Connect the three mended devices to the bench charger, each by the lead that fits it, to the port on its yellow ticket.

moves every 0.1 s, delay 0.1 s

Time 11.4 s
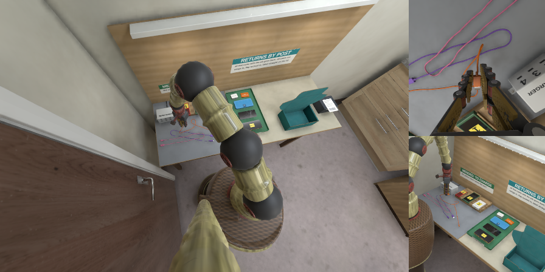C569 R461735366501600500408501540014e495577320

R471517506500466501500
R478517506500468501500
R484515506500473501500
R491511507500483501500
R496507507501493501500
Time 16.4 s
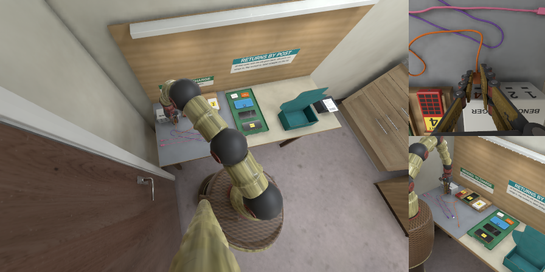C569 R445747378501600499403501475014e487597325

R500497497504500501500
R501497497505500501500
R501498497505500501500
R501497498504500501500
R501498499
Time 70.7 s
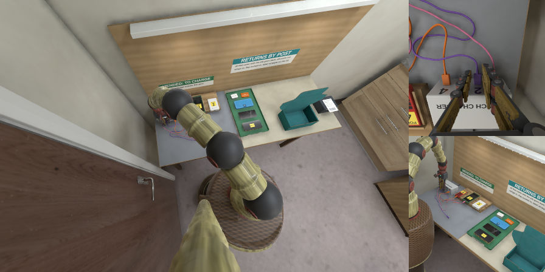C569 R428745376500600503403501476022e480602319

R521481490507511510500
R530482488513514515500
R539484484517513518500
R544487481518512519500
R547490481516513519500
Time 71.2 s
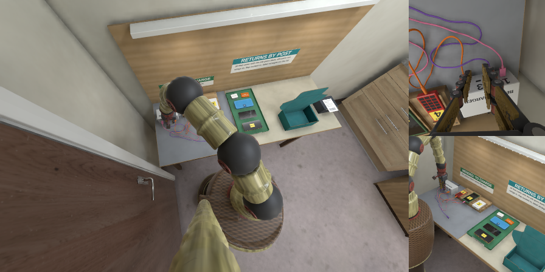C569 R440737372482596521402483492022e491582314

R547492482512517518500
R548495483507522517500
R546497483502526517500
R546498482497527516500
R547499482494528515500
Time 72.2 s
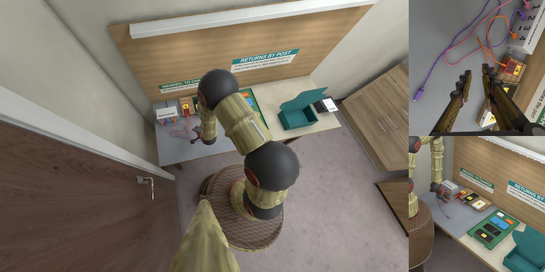C569 R489734353472582550450443565022e513574312

R538504485479529501500
R535505485477527499500
R532506486476523496500
R528508488475516492500
R522507491478508492500
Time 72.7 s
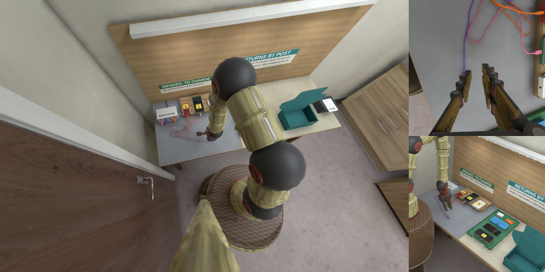C569 R509738345490596524493475597022e522568316

R513506494484503494500
R507504496491501497500
hold
hold
R501498499500500500500
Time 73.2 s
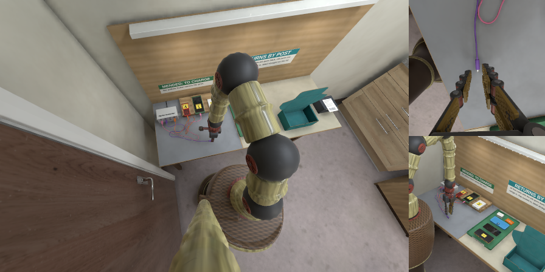C569 R516742342500600500500500600022e524570321

hold
hold
hold
R496501500500500500496
R491506500
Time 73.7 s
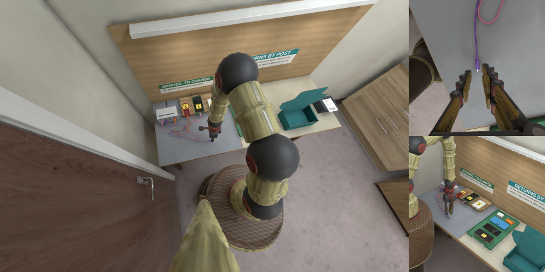C569 R516741342500600500500500600022e524570321

R488513499500499499500
R488519499501498500500
R492521500
R498519499
R501513499500500500500
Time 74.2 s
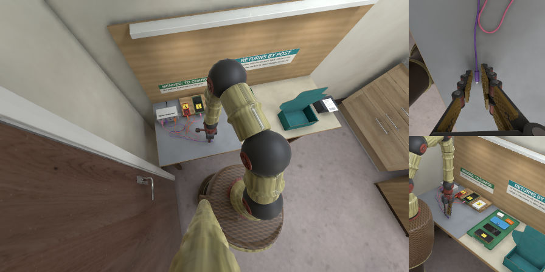C569 R510750342500600500498500600018e518578324

R501507499500500500481
hold
hold
hold
hold
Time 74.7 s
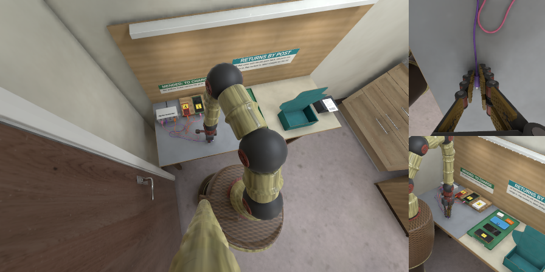C569 R510754342500600500498500600010e517582326

hold
hold
hold
hold
hold
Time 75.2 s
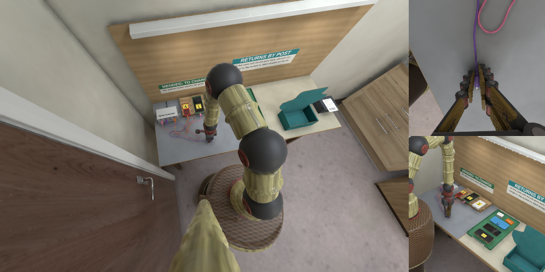C569 R510754342500600500498500600009e517582326

R501491500
R502482503500499500500
R505471512500493500500
R509466522500485500500
R512468530500478500500
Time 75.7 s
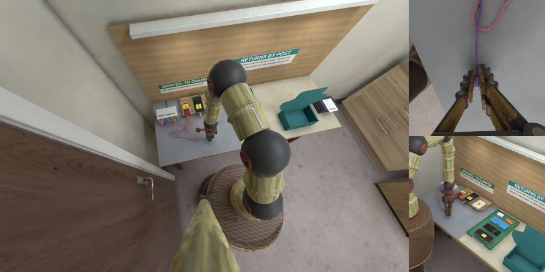C569 R511748345500600500494500600009e520576324

R513475534500473500500
R514483536499470500500
R513489536500468500500
R512494534500468500500
R512496532501467500500
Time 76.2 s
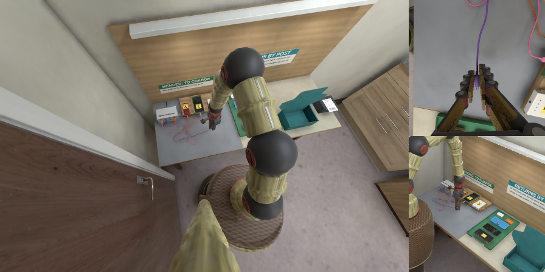C569 R517736363500600500446500584009e528570325

R511499530501467500500
R511502529501467500500
R510505527500467500500
R508506526501467500500
R507509522501467500500
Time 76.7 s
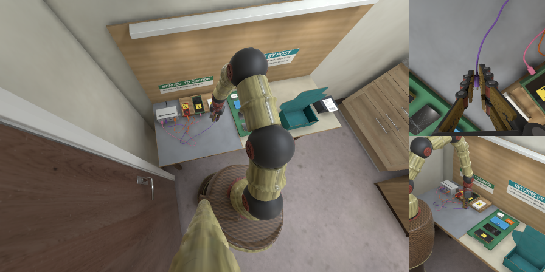C569 R523737381500600499405500533009e533577333

R506510520501467500500
R504510518500470500500
R502510515501474500500
R501508512501484500500
R500504509501493500500
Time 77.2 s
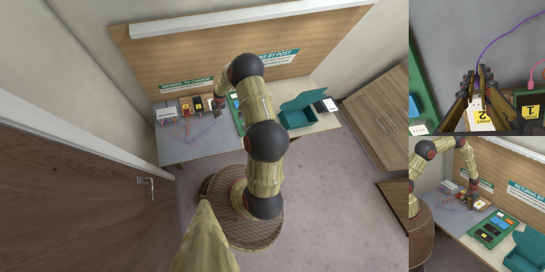C569 R525743390500600500402500482009e534584337

R499500505
hold
R501498499
hold
hold
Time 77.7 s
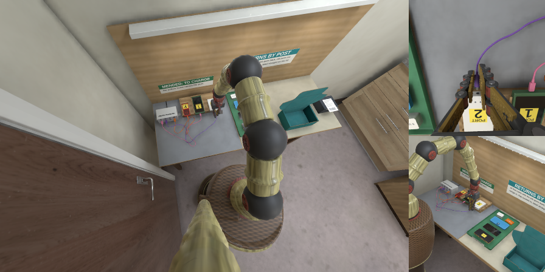C569 R525745393501600501403501476009e534586338

hold
R500498500
R498498502
R498498503
R499498504
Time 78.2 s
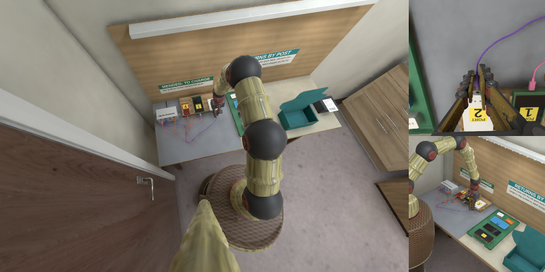C569 R524745394501600500403501476009e534587338

R500498504
R500499504
R500499504
R499498504
R499496505501500501500
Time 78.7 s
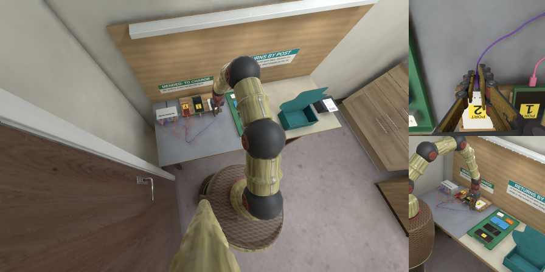C569 R523745397501600500403501476009e534588339

R499496506502500501500
R499495508503500501500
R498494509
R498493510503500501500
R498494510504500501500
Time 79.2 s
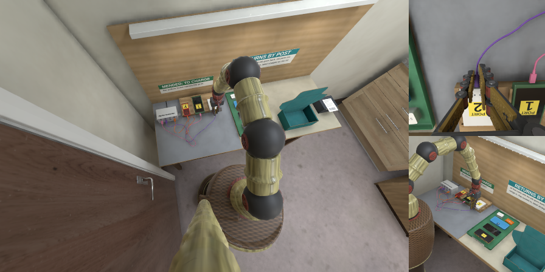C569 R523745399500600500403500477009e534589340

R498493512
R497491514505500501500
R497491517
R501499500500500500500
hold
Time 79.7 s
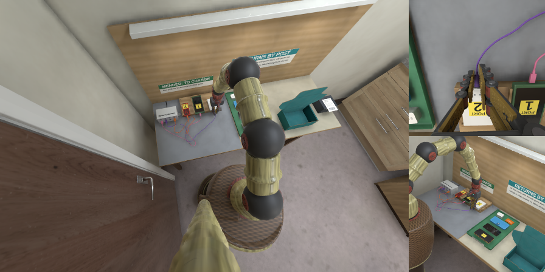C569 R523745400500600501403500476009e533589341

hold
hold
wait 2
R501497499
R501497497
hold
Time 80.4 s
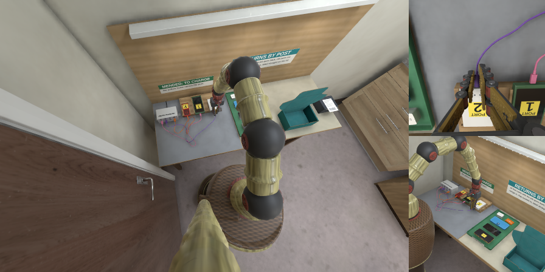C569 R523745398500600501403500476009e534588339

hold
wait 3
R501498499500500500510
R501498499500500500508
hold
hold
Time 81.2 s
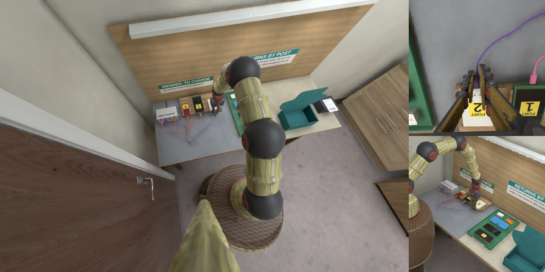C569 R523745398500600501403500477009e534588339

hold
hold
R500495498
R501488498
R502476495502500501500
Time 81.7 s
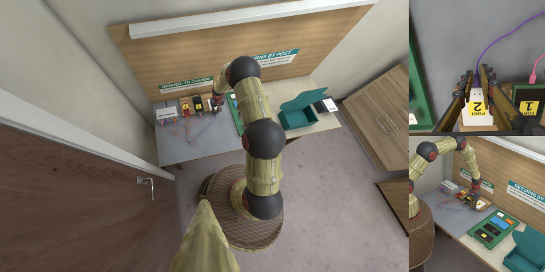C569 R523744397500600501403500477017e534588339

R503464491506500501500
R503457487513500502540
R504457482519500504540
R505464478522500504540
R507471477524501504540
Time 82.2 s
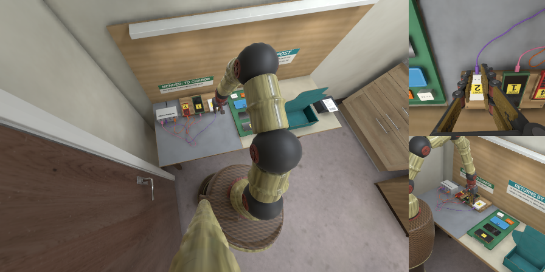C569 R525723391495596527403502477017e537564323

R506477476524501504540
R506482475522500504540
R506486476517500503540
R505491482511500502540
R503494489506500501540
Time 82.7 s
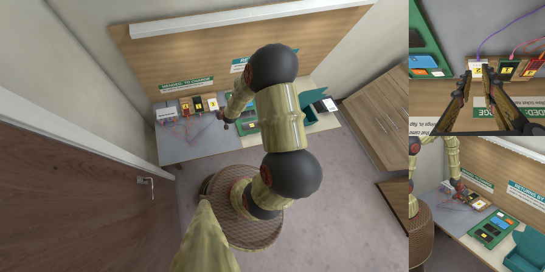C569 R528715379490580559402503479028e539558312

R502497495503500501540
R501498498501500500540
R501499499500500500534
hold
hold
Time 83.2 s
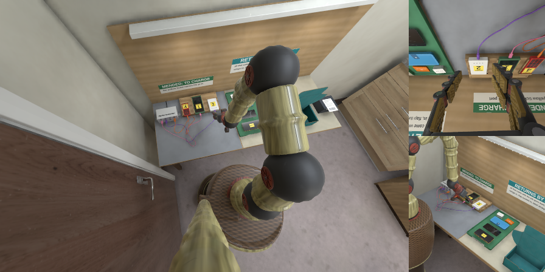C569 R528714378490579561402503479067e540558311

hold
hold
hold
hold
hold
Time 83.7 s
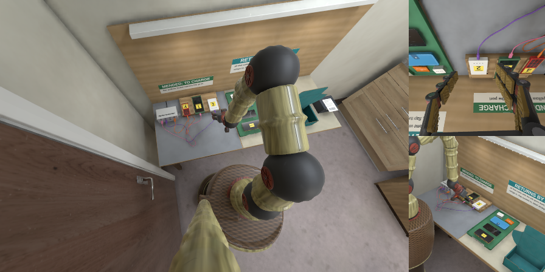C569 R528714378489579561402503479079e540558311

hold
hold
hold
hold
hold
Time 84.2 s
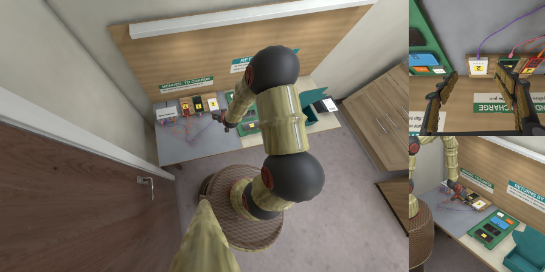C569 R528714378490579561402503479079e540559311

done
